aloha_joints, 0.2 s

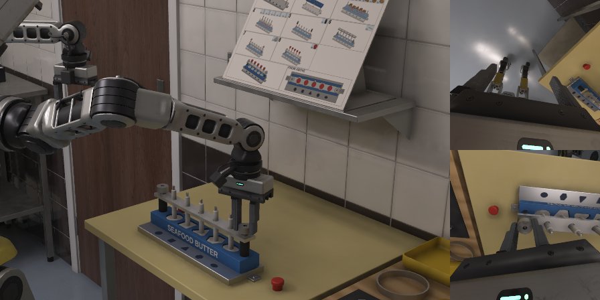R joints 43 123 -73 87 -63 68 149, 158 -662 115, 0 0 -100, 11 99 0, 29. L joints 118 5 -96 82 -62 90 -104, 401 -48 248, 0 0 -100, 0 -100 0, 110. Torso joints 434. Base. Camera -1106 -1205 757, 86 40 -32, 43 -90 0
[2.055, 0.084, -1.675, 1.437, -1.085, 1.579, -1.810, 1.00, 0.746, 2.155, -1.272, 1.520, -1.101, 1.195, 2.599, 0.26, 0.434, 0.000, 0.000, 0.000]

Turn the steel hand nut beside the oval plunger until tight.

[2.055, 0.082, -1.675, 1.435, -1.085, 1.580, -1.810, 1.00, 0.693, 2.163, -1.261, 1.519, -1.065, 1.165, 2.862, 0.00, 0.434, 0.000, 0.000, 0.000]
